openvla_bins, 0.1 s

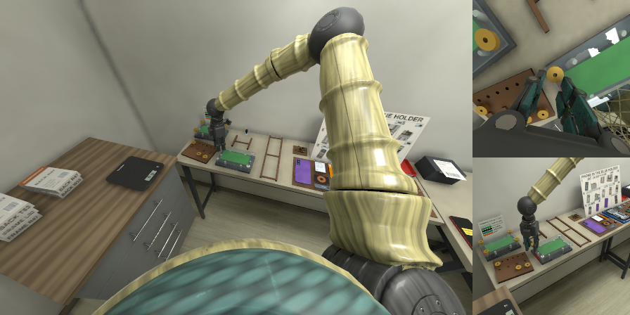R -94 -67 892, 0 70 72, 41 65 -64, 31. Base. Head -19 46. Camera 664, 0 -69 -72

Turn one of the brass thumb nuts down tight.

131 128 128 128 128 128 70 128 128 128 128 128
